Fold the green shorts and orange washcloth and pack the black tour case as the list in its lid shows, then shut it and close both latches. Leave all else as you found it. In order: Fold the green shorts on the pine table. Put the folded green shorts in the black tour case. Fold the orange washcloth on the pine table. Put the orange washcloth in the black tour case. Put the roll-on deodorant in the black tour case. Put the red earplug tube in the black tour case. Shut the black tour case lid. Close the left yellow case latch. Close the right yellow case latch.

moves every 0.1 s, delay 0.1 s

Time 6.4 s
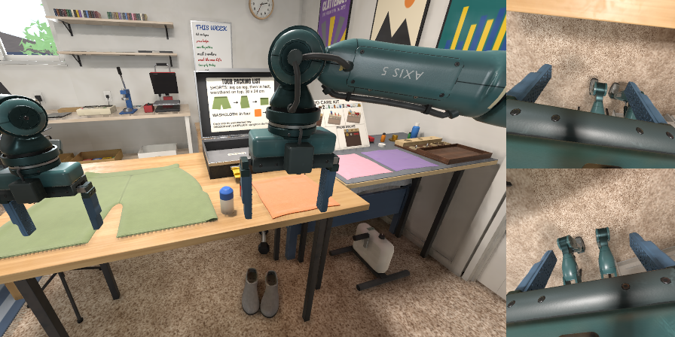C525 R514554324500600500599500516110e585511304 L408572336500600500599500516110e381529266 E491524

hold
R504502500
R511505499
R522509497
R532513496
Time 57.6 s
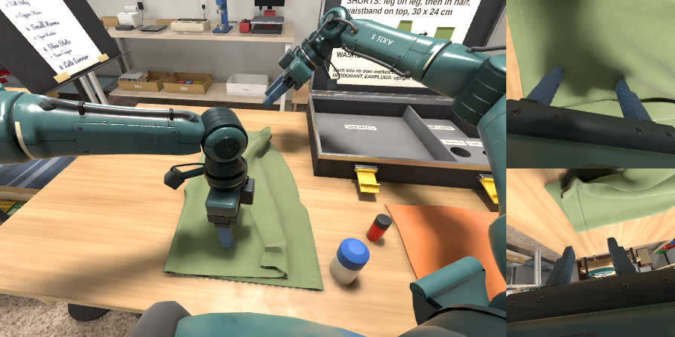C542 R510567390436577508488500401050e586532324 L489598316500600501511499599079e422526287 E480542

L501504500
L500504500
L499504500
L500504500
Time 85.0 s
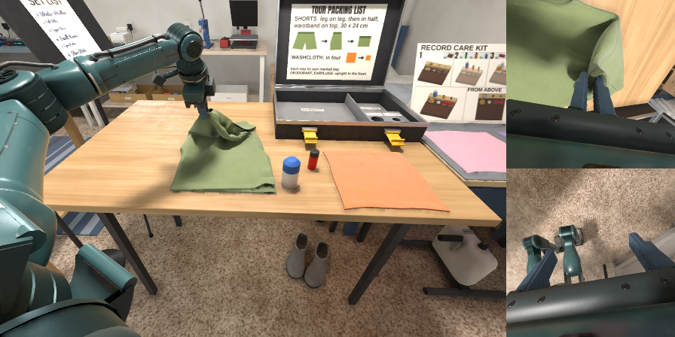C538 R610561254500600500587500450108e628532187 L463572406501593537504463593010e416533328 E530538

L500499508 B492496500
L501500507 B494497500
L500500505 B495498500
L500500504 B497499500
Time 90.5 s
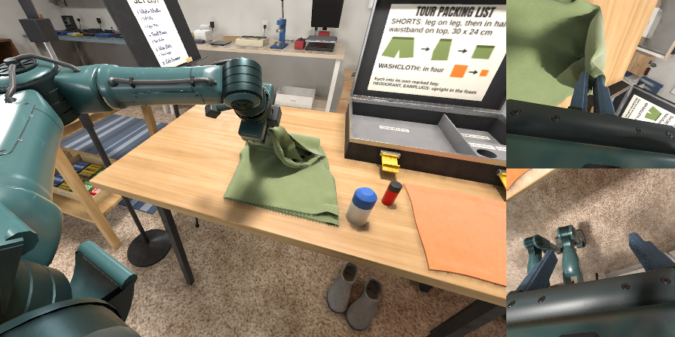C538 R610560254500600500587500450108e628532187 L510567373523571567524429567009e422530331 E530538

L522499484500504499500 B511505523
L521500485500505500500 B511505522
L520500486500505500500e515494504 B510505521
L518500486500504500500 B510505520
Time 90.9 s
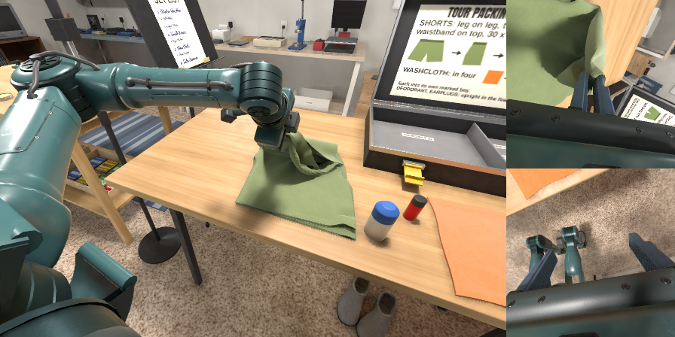C538 R610560254500600500587500450108e628532187 L519567367528570565528429565009e429529334 E530538

L516499487500503500500 B509504518
L515500487500503500500 B508503517
L514500488500503500500 B508503516
L513499489500503500500 B507503514
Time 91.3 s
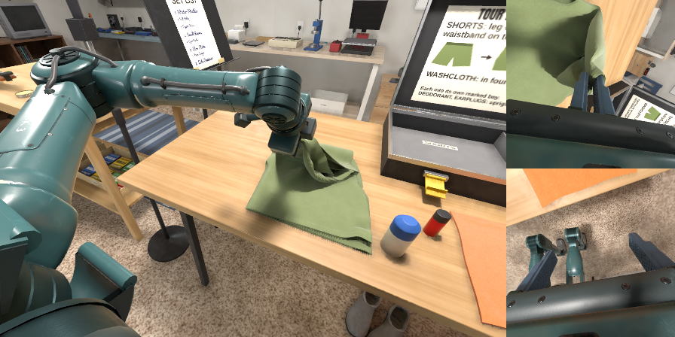C538 R610560254500600500587500450108e628532188 L527567361532570563532429563009e436528336 E530538

L511500491499503500500 B506503513
L509500491 B505503511
L507500493500502500500 B505502510
L507500494 B504502508
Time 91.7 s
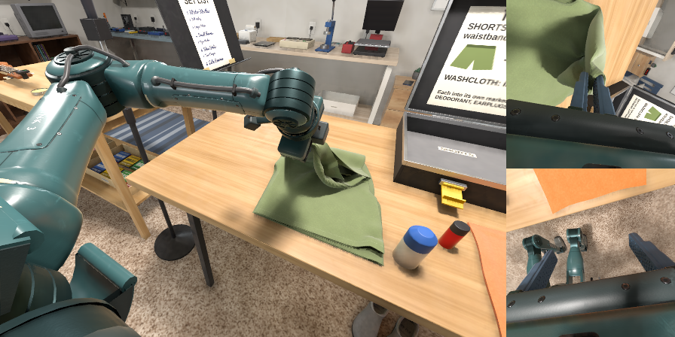C538 R610560254500600500587500450108e628532187 L531567357534571562534429562009e439528336 E530538

L505500495500501500500 B503501506
L503499497
B501500502
hold
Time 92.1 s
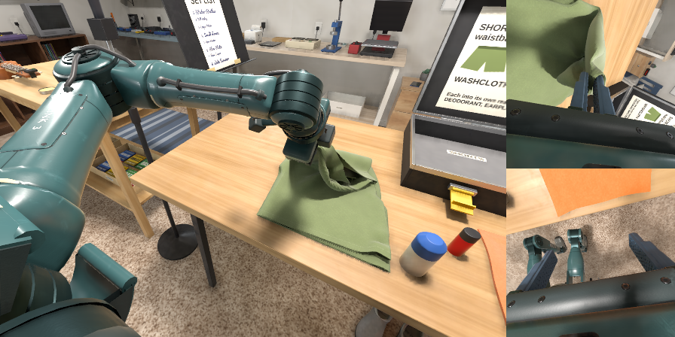C538 R610560254500600500587500450108e628532187 L534567355535571561535429562009e441528337 E530538

L500500500
hold
hold
hold
E497500
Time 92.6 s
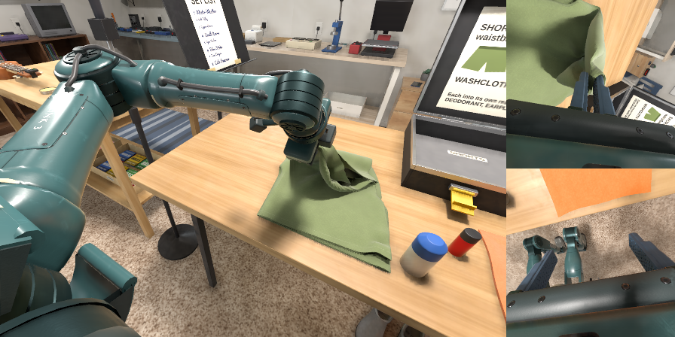C538 R610560254500600500587500450108e628532187 L534567355535571562535429562009e441528337 E530538

E479498
E450496
E423494
E412493
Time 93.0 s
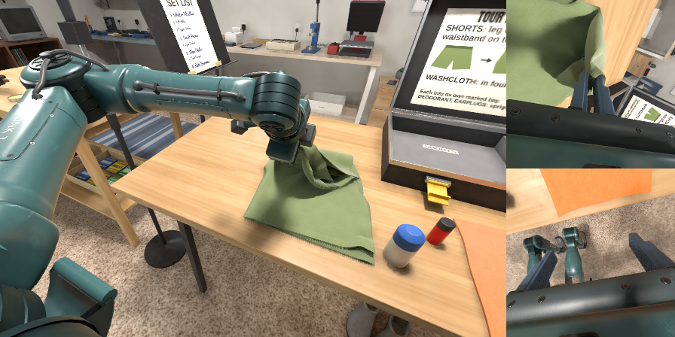C538 R607561267500600500592500461108e632532202 L519567358527571565527429565009e429528329 E523537

E423494
hold
hold
hold
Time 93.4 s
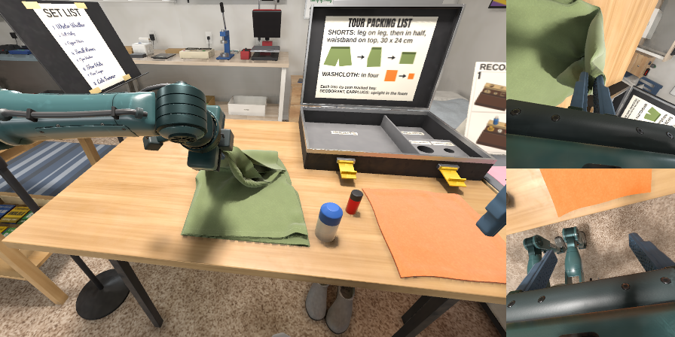C536 R591561296500600500600500490108e634533242 L480568357507571570507429570009e403528303 E506536

hold
hold
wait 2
R495500505500503501500 L500500500500500499500
R489500512500506502495 L500500500500500498500
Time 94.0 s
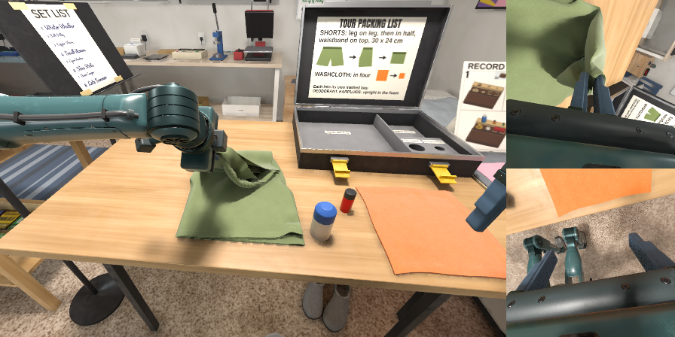C536 R589561298500600500600500491108e634533244 L478568357506571570506429570009e402528302 E505536

R482500520499509502500 L500500500500500497500
R477500526499512503496 L500499500499500497500
R473500529499513504500 L500499500499500496500
R472500528499514504496 L500500500500500496500
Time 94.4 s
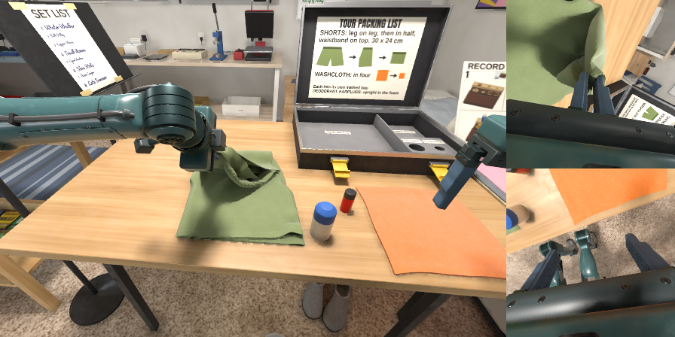C536 R581561307496600499597504476099e631530253 L478568357509571570503430571009e401529301 E505536

R472501528499514504500 L500500499500500496500
R471501528499514504495 L500500499499500496500
R471501527499513504500e484491525 L500500500499500495500
R470501527499513504496 L500500500500500495500
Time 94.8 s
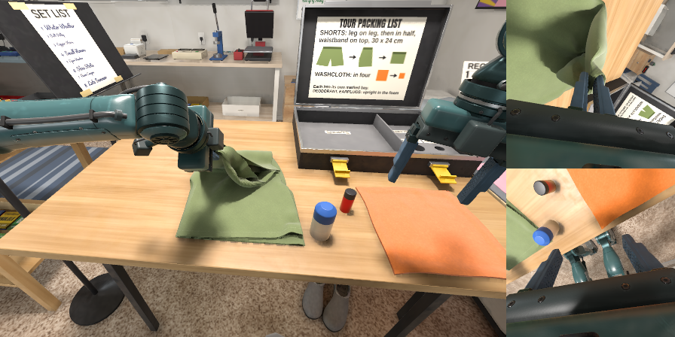C536 R569562319490599498590509457090e625527266 L478568357513571570498430571009e398530300 E505536

R470500527500514504500 L500500500500500496500e495508498
R470500526500514504495 L500500500500500496500e495509498
R469501526500513504500 L499500500499500496500e494509497
R468502526499513504496 L500499500500500496500e494508497
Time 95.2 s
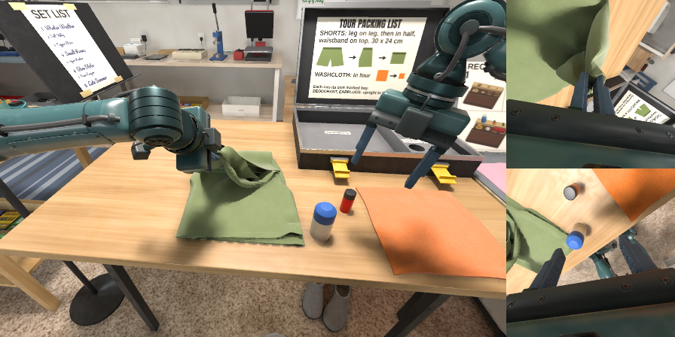C536 R556562330483599500578513439081e617524277 L478568357518570570494430571009e396534299 E505536

R468501525499513505500 L500500500500500496500e497507498
R468501525499513506496 L500499500500500496500e497508498
R467503525498512506500 L500500500499500496500
R466505524497512506496 L500500500499500496500
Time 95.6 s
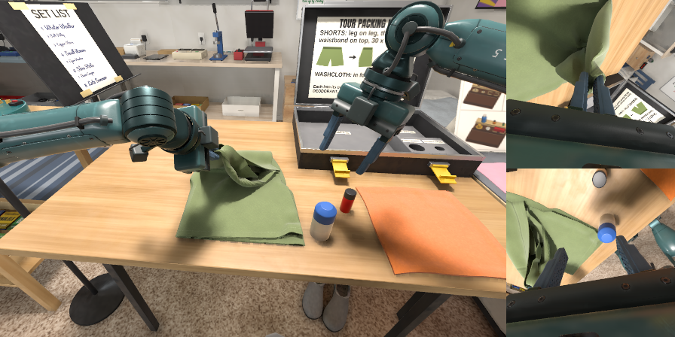C536 R542563341476597501564517425073e607523286 L478568357522569569490431572009e395537298 E505536

R465506523497512506500 L500500500500500496500e495508497
R464506523497512506496 L500499499500501496500e496510497
R463508524497512506500 L500500499500500497500
R463509524497512507496 L500500500500500497500
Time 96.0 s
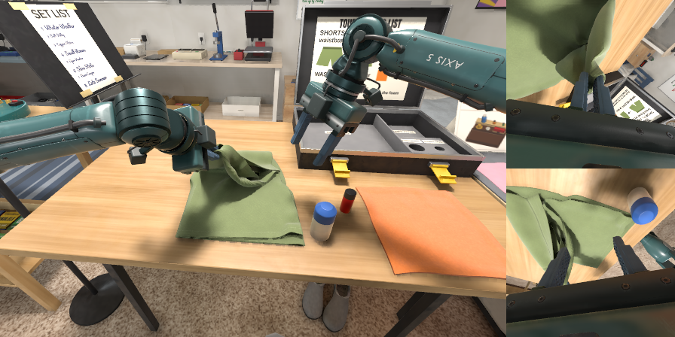C536 R527565352468595501548517414065e595524295 L478568357526568569486432572009e393540297 E505536

R463509523497511507500 L500500500499500496500e498507498
R464509522498511506500 L500500500499500496500e497509498
R471507517498509505500 L500500500500500497500
R480505512499507504500 L501499499500500498500
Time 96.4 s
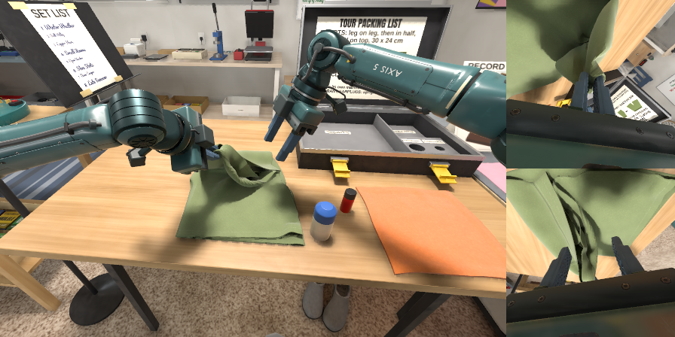C536 R511569361460592502532516407061e581528301 L478568357529567568483433573010e392543296 E505536

R490503506
R497501502 L500500500
hold
R500499500
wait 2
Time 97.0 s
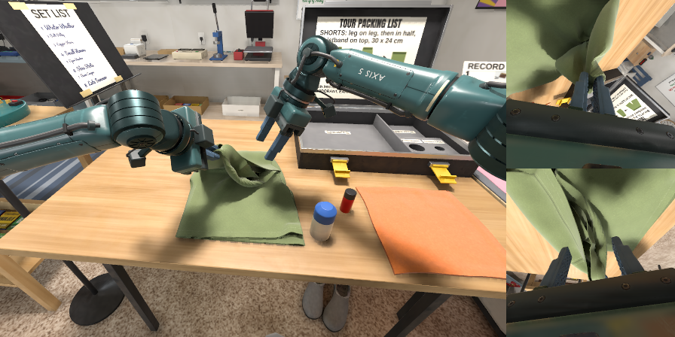C536 R507570363458591504527516405061e576529303 L478568357530567568482434573010e392543295 E505536

R498502500499499500495
R497504500499498500487
R494506500498497500500
R493507500498497500491
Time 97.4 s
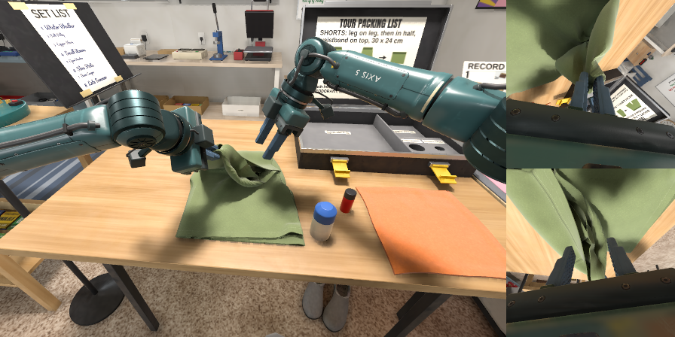C536 R506572363458591502529515406048e575530303 L478568357530567568482434573010e392543295 E505536

R491509500498496501500
R492509500498496501492
R491509500497496500500
R492508500497496500496
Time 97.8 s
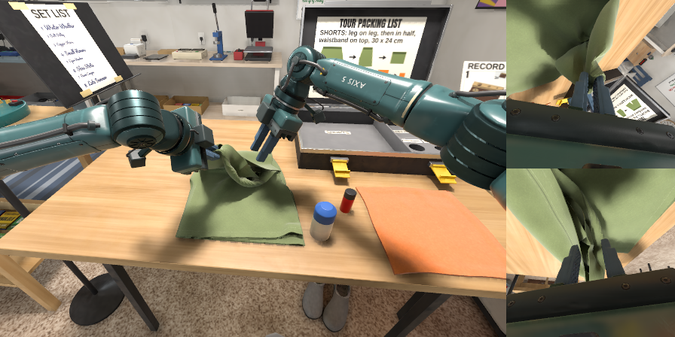C536 R503575363457590496534512407032e570532305 L478568357530567568482434573010e392543295 E505536

R493507500498497500500
R496505500499498500500
hold
hold
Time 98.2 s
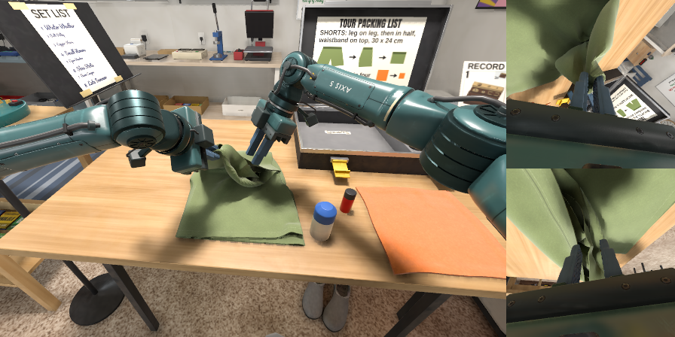C536 R500578363457590492538510408028e565534306 L478568357530567568482434573010e392543295 E505536

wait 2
R499501499
R498503498
R496506496
R495507495
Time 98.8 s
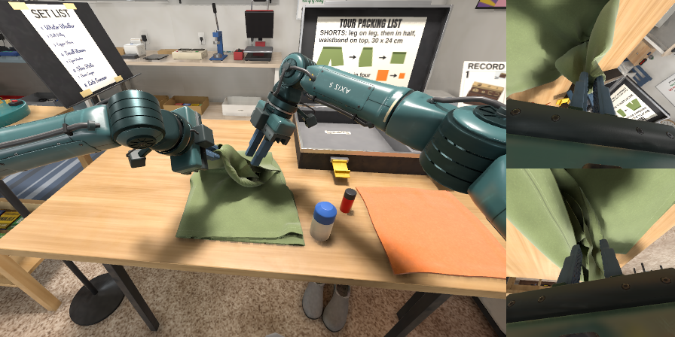C536 R500578363457590492538510408028e565534306 L478568357530567568482434573010e392543295 E505536

R494508495
R494508496500500501500
R494508497
R494508497
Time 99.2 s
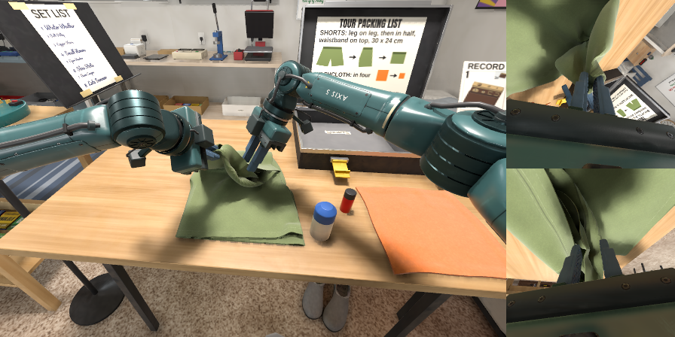C536 R497582361457590492538510408028e566536306 L478568357530567568482434573010e392543295 E505536

R492507497
R492507498
R494506499
R496504499
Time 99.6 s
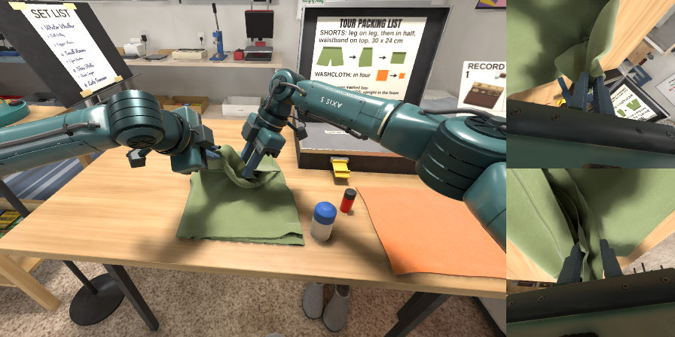C536 R494585360457590492538510408028e565538306 L478568357530567568482434573010e392543295 E505536

R498502499
hold
hold
hold
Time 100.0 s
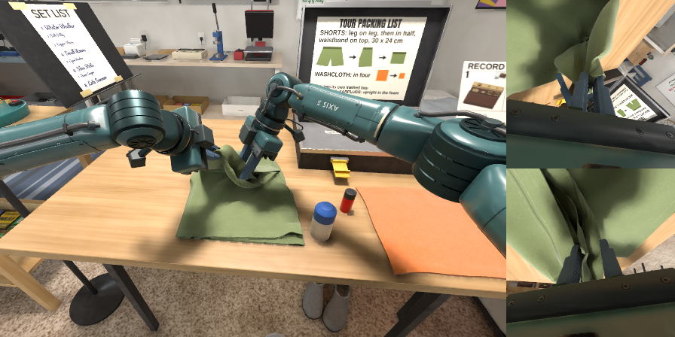C536 R493586359457590492538510408028e564538306 L478568357530567568482434573010e392543295 E505536

R499500501500500500491
R499500502500500500482
R499500503
R499500503500500500481
R499499503
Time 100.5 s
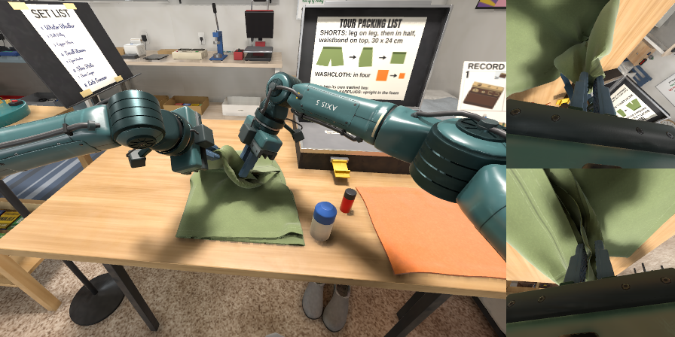C536 R493586360457590492538510408010e563538306 L478568357530567568482434573010e392543295 E505536

R499499502
R499500501
hold
hold
